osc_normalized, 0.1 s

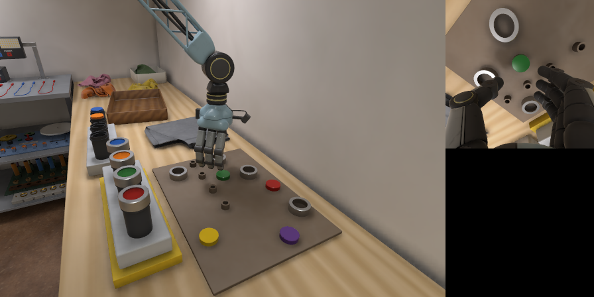R 577 -459 882, -5 1 -100, -98 17 5, 67, tips 0 -46 176, 30 44 178, 0 44 178, -30 44 178. Camera -123 -554 1279, 88 9 -46, 11 -99 2

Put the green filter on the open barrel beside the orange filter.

[-0.014, -0.039, -0.038, -0.005, 0.000, 0.021, 0.12, 0.000, 0.000, 0.000, 0.000, 0.000, 0.000, 0.000, 0.000, 0.000, 0.000, 0.000, 0.000]
